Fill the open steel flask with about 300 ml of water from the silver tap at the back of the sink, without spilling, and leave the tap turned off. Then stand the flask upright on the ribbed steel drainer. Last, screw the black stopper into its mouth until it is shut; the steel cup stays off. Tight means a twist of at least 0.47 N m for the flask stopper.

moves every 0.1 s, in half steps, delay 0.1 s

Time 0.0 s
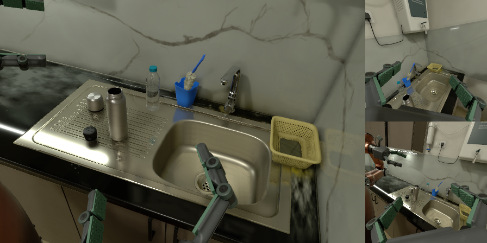C540 R492570300484510598588456518138e526643209 L433557377592517535526540412138e346603414

hold
R500504500e501500489 L500504500
R502516499e505506472 L502516499e521514509
R502534501e509516456 L502534501e535530515
R504552501e509530450 L504552501e547546520
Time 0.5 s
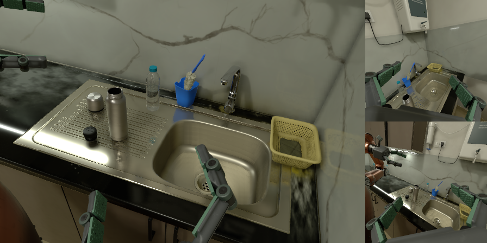C540 R492571300484510598588456518138e526643208 L433559377592517535526540412138e347604414

R504568501e507544448 L505566503e549558520
R502568501501500502500e507548457 L502568501e545558519
R500564500e509546466 L502562499e540554516
R500560500e513544474 L500560500e535550515
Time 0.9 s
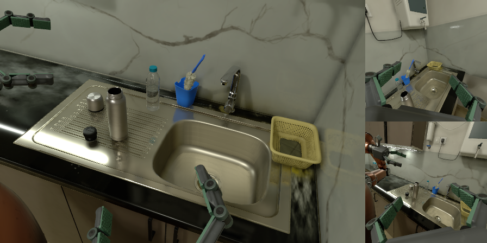C540 R493581300485510598588457518138e528649200 L433569378592517535526540412138e354613418

R500558500e515542477 L500558500e535548515
R500558500e515540477 L500558500e535546515
R499554498e517536479 L500554500e533540514
R498554499e518534476 L499554498e535540515
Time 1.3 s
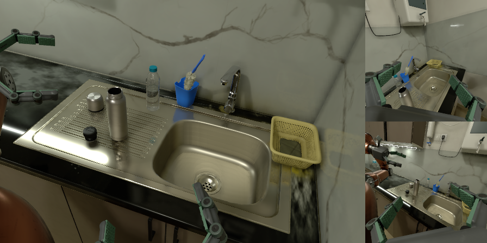C540 R493591300485510598589457518138e530656195 L433578378592517535526539412138e360621420

R497550497e521528478 L498550499e535534515
R495538497e523514479 L495538497e535522513
R495520497499500498500e517500479 Le527508509
Re508492485
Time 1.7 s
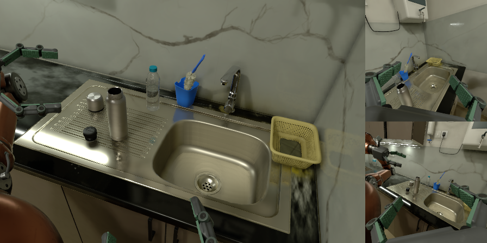C540 R492599300485510598589457518138e533660191 L433586377592517535526539412138e366627422

hold
L498502499
L500502500
hold
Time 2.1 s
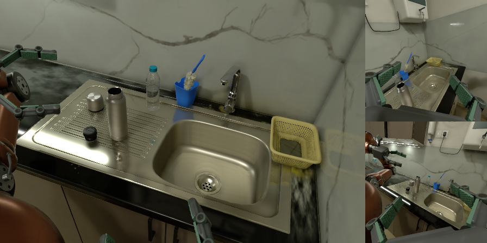C540 R492599300485510598588456518138e534659190 L433586377592517535526540412138e368627423

hold
R495510520501494502472 L500500500500500500460
R492524546499488504500 L500500500500500500460
R486540578496480507500 L500500500500500500460
R482550602492474508500 L500500500500500500460
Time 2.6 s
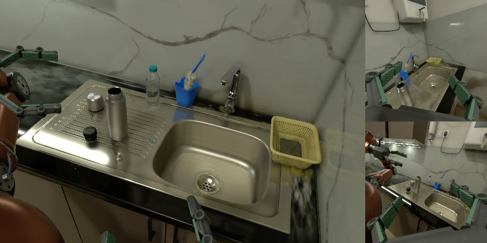C540 R491600302482510598588457520134e535661192 L433586377592517535526540412130e368627423

R478558618490472509500 L500500500500500500460
R476562625490470509500 L500500500500500500460
R475564629488472509500 L500500500500500500460
R473564630488472509500 L500500500500500500460
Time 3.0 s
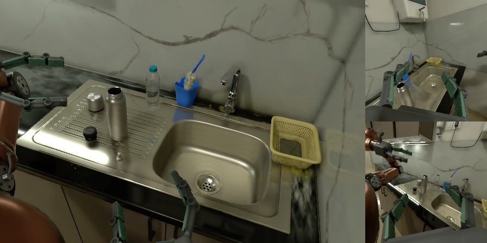C540 R489609320467513594586463535110e537666208 L433586377592517535527540412095e368627423

R472562632488474509500 L500500500500500500460
R470560633486476510500 L500500500500500500463
R468558633486480510500
R466556634486484508500
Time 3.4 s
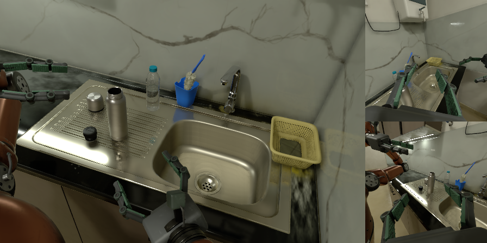C540 R484619341452517586581470551110e536671228 L433586377592517536527540412059e368627423

R464552634486488508500e476502618
R462548635484492509500e473494615
R458542634482500509500e474484611
R453534633482508509500
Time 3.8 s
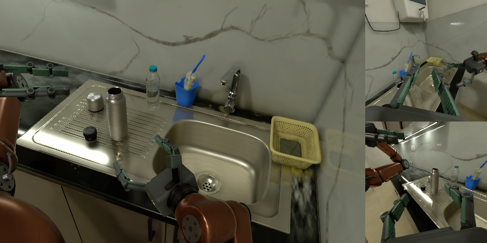C540 R479627362444521580577479560110e532672247 L433586377592517536527540412040e368627423

R447522631482522511500
R442514630482534511500
R437510627482540511500
R437514627484538511500
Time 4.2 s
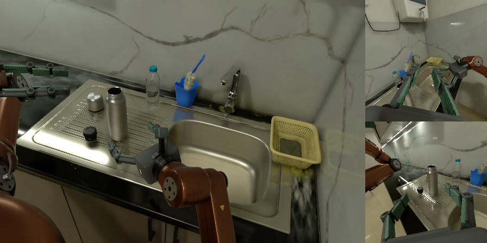C540 R470632384449526582583490555110e529666264 L433586377592517536527540412040e368627423

R441520620488532509500
R450528611492526508500e443478588
R459532594495518505500
R469532575 L499500498
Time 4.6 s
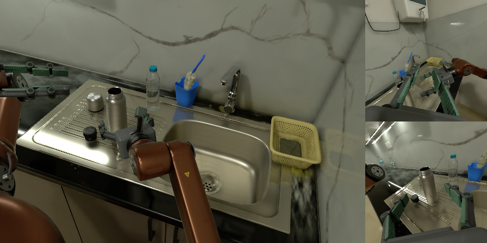C540 R461635404462531587592498540110e523657280 L433586377592517536527540412040e368627423

R482522548
hold
hold
R500498500
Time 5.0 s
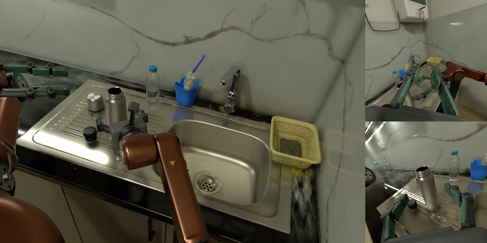C540 R457640414466532588593500536110e517658286 L433587378592517536527540412040e368627423

R500498500500502500500
hold
hold
hold
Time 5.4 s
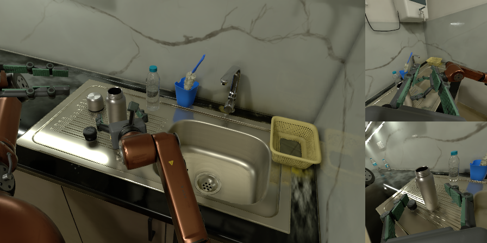C540 R456640414466532589593500536110e516658287 L433587377592517536527540412040e368627423

hold
hold
R501498498
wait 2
R494504516500500500485
R487512535
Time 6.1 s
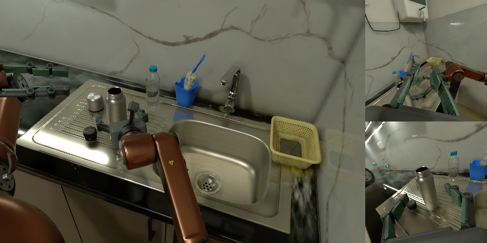C540 R457640414466532589594500535110e517657287 L433587377592517536527540412040e368627423

R477522560
R472528574
R471528576
R472526572
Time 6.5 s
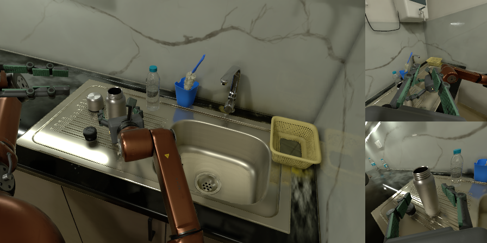C540 R453643423466532589593500536095e512657292 L433587377592517536527540412040e368627423

R478522558
R485518544
R490510525
R495504512
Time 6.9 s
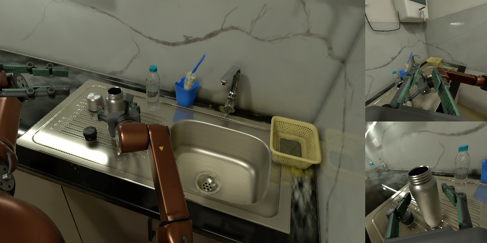C540 R450647433466532589593500536095e505655298 L433587377592517536527540412040e368627423

hold
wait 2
R499498498500500500460
R499498498500500500460
R499498498500500500460
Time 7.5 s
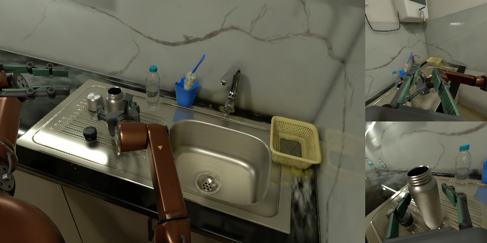C540 R449647434466532589594500535095e503655299 L433587377592517536527540412040e368627423

R499500498500500500460
R500500500500500500462
hold
hold
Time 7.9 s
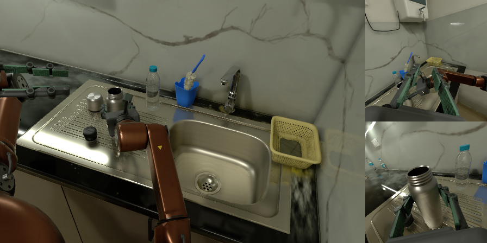C540 R449647434466532589594500535066e503655299 L433587377592517536527540412040e368627423

hold
hold
hold
R501490498 L508494506498498499500
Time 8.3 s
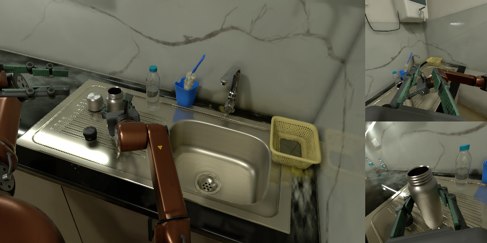C540 R449647434466532589593500535065e503655299 L433587377592517536527540412040e368627423

R505474496 L523484516493492498500e480494495
R517456493500502500500e511480501 L546472533488484493500e470482489
R532438487500504500500e522472496 L567462548483476490500
R554440479500508500500 L583456562480472489500
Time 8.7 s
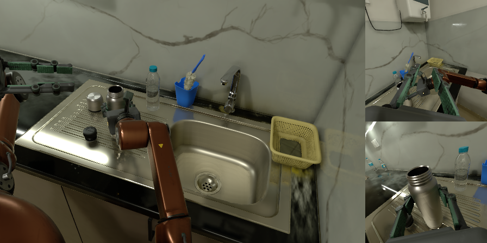C540 R450644433467532589594500535065e504653299 L436584380591517538530536412040e366626422

R580444474500512500500 L597452573477468485500
R592456466500514500500 L602454576479468483500
R600468462500516500500 L602458578478468481500
R606482463500518500500 L606466583480470481500
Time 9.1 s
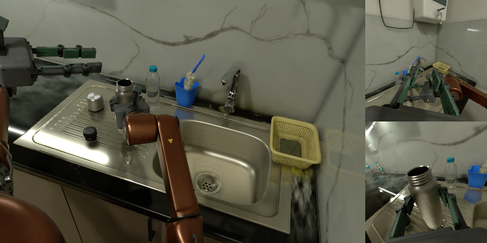C540 R461636430472532590595500530065e510649296 L450578391584517551547523415040e363617420

R610494464500518500500 L606476585480472481500
R610498464500518500500 L607486587482476480500
R608504462498516501500 L604498586483478482500
R608508464498518501500 L604516586485484483500
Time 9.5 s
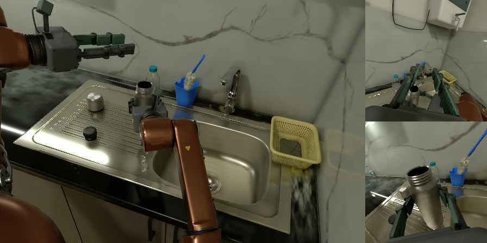C540 R478634424481532593598500520065e518649289 L467573404577516562561508421040e363605417

R606514465498518499500 L600534585488490485500
R607522467498520499500 L592554580492498486500
R606530469498522499500 L581574575495506489500
R602540472498522501500 L570594566496514493500
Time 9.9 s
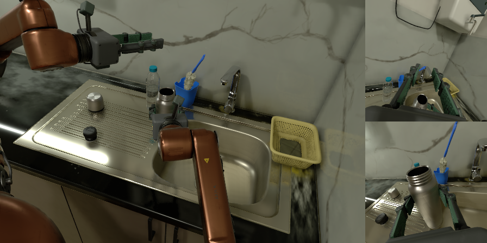C540 R496636418490533594599500511065e525651281 L484577418573515566567497426040e364598416

R599548475498524501500 L557608557499520496500
R594558479498524501500 L547618549502524499500e478596518
R586568483498526501500 L541624545504526501500e471602514
R578580489498526501500 L540626541504528501500e471596508
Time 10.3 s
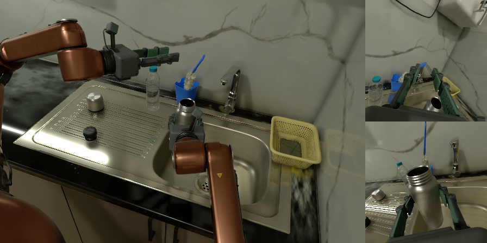C540 R512643414502534594600500498065e528655274 L494593429579513560561494421040e363608418

R567590494498526501500 L542626540504528501500e476576502
R559594503498526501500 L546622541504526501500e486556502
R555596510496526501500 L551620544504524501500e497534503
R551592519494524502500 L556616545504522501500e514512506
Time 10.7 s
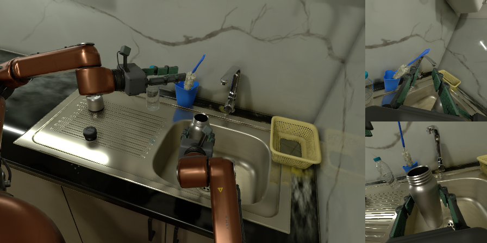C540 R524657413515535592599500484065e527662270 L501613436587513548548497413040e359620419

R549588528492520502500 L562612545504520501500e530506512
R543578536492516502500 L566600544504518501500
R536564542492512502500 L567584542502514501500
R528548542492508502500 L564566536
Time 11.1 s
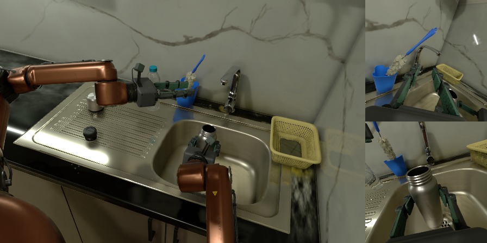C540 R532672418526539589596501472065e523666274 L511632443592512538538499408040e363623421

R521534540492504502500 L556548530500506500500
R515520531494502502500 L543532519
L527516509
hold
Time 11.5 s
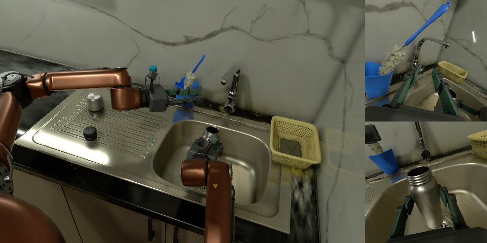C540 R536679424528543586595501469065e519664281 L520641449593512534534500406040e371629424

hold
hold
hold
hold
hold
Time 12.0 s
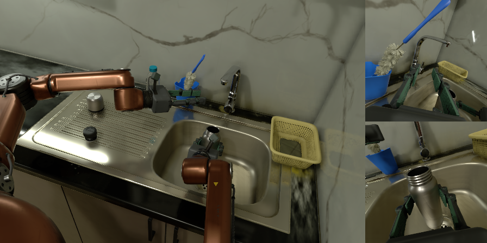C540 R537680425528543586595501468065e518663282 L522642449593512534534500406040e373631424

R498496499 L498496499
hold
L498496499
L499496498
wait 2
R502498508498500501500 L516506506500500500488
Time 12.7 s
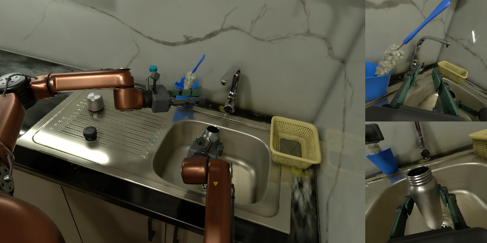C540 R536680425528543586595501468065e518663282 L522642449593512534534500406040e373630424

R505498517 L533516516
R508498531496500501500 L557528526e555530512
R512498538 L573534532
R514496544496500501500 L584532535
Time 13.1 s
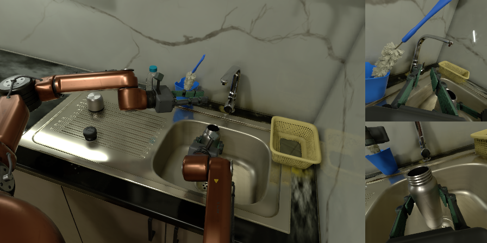C540 R537680428528544585595501469065e517661284 L526644452593512534534500406028e377633425

R515496546 L591532535
R515496546496500501500 L592528535
R514496542 L592526535
R512496536496500501500 L585520531e589504501
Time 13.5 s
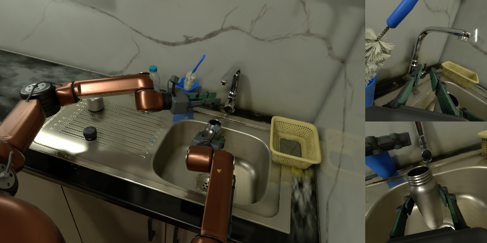C540 R539680435527546584595501469065e512654293 L540649458593512534534500406028e391639427

R510496530 L574516528
R508496523 L560510521
R505496517 L544506515
R503498510 L527502509
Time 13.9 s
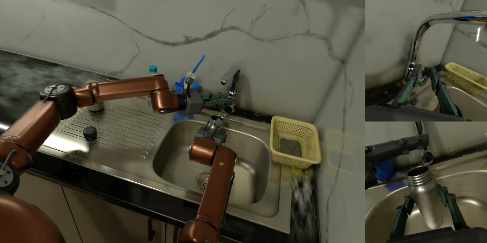C540 R541680441527548584595501469065e506647300 L553653463593512534534500406028e405639427

hold
hold
L499498498
hold
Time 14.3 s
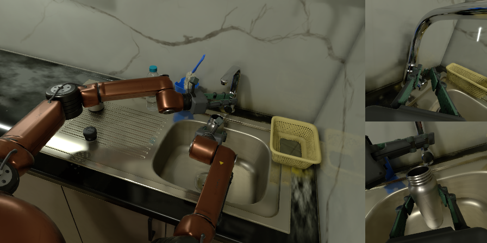C540 R542680442527548584595501469065e503645302 L556653464593512534534500406028e409638427

hold
L499498498500500500479
hold
hold
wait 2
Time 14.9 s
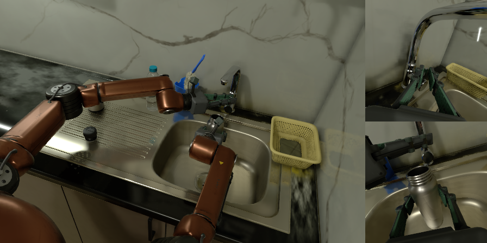C540 R542680442527548584595501469065e503645302 L556653464593512534534500406013e409638427

hold
R499496498 L499498496
hold
hold
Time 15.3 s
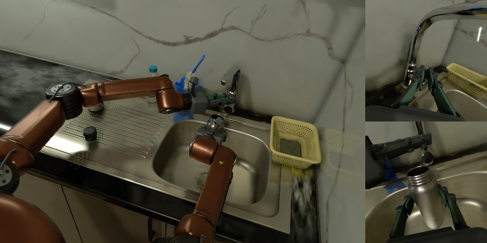C540 R542680442527548583595501469065e503645302 L556653464593512534534500406012e409638427

hold
L504498493508504500500
L510498491517510502500
L516500489525516501500
L524502487534520503500
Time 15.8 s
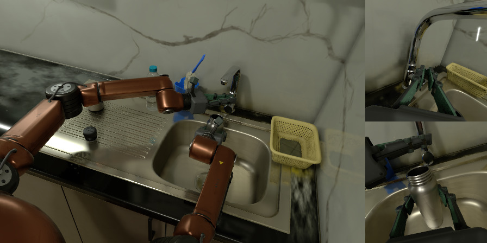C540 R541680443527548584595501469065e503645302 L556653464594511532532501405011e409636427

L527504486538522502500
L527508486539522500500
L524510487537522498500
L522512488532520497500
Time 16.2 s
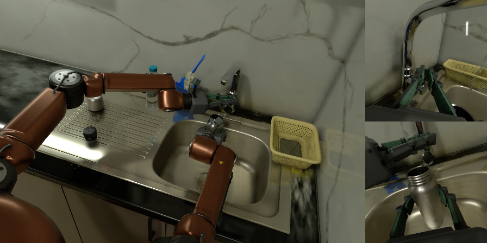C540 R542680443527548583595501469065e503645302 L559654464597507522521517404012e414625427

L515510488525514499500
hold
hold
hold
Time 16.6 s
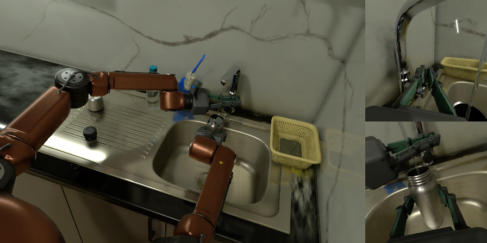C540 R542680443527548583595501469065e503645302 L562655463599504515514528405012e418624426

hold
hold
hold
hold
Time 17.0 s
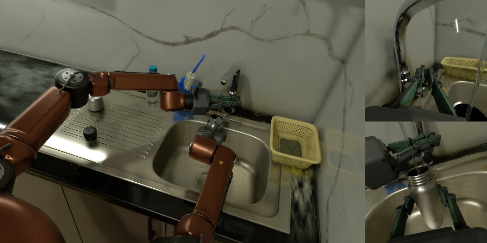C540 R542680443527548583595501469065e503645302 L562655463599504515514528405011e418624426

hold
hold
hold
hold
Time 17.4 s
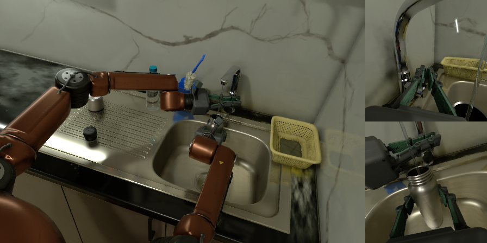C540 R542680443527548583595501469065e503645302 L562655463599504515514528405011e418624426

hold
hold
hold
hold
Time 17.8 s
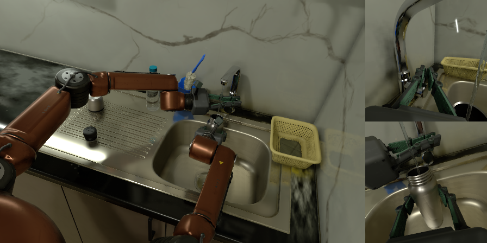C540 R542680443527548583595501469065e503645302 L562655463599504515514528405011e418624426

hold
hold
hold
hold
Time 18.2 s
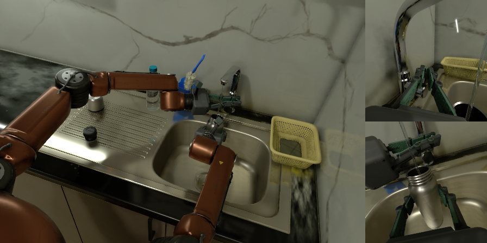C540 R542680443527548583595501469065e503645302 L562655463599504515514528405011e418624426

hold
hold
hold
hold
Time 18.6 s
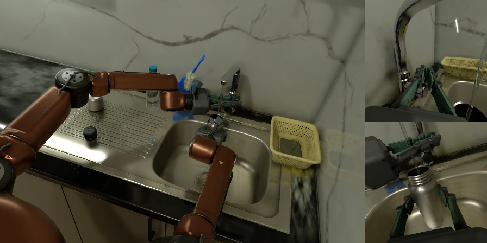C540 R542680443527548583595501469065e503645302 L562655463599504515514528405011e418624426

hold
hold
hold
hold
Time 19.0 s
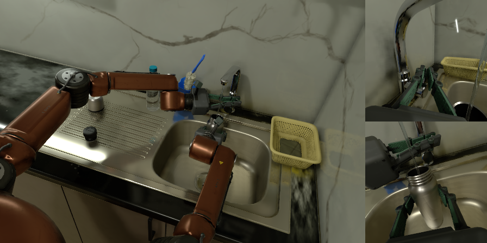C540 R542680443527548583595501469065e503645302 L562655463599504515514528405011e418624426

hold
hold
hold
hold
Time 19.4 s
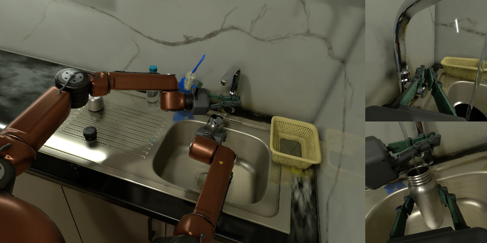C540 R542680443527548584595501469065e503645302 L562655463599504515514528405011e418624426

hold
hold
hold
hold
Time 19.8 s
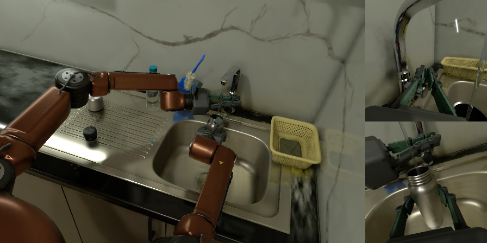C540 R542680443527548584595501469065e503645302 L562655463599504515514528405011e418624426

hold
hold
hold
hold
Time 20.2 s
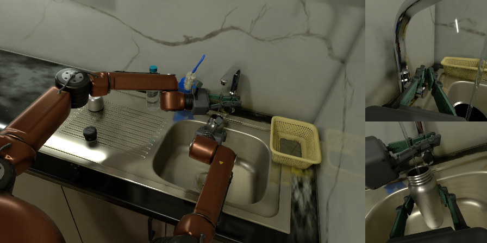C540 R542680443527548584595501469065e503645302 L562655463599504515514528405011e418624426

hold
hold
hold
hold
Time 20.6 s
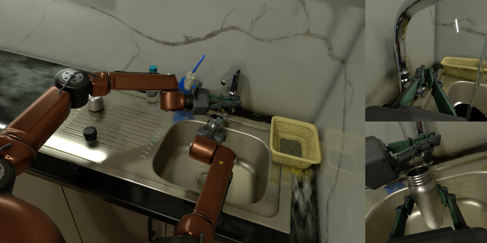C540 R542680443527548584595501469065e503645302 L562655463599504515514528405011e418624426

hold
hold
hold
hold
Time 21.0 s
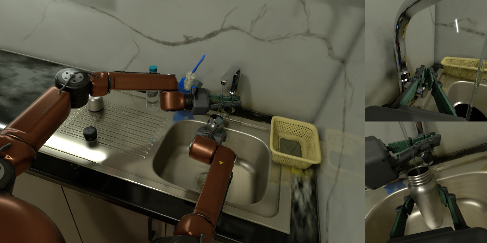C540 R542680443527548584595501469065e503645302 L562655463599504515514528405011e418624426

hold
hold
hold
hold
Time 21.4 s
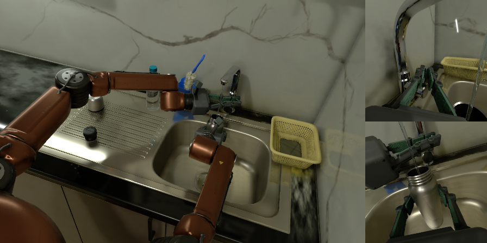C540 R542680443527548584595501469065e503645302 L562655463599504515514528405011e418624426

hold
hold
hold
hold
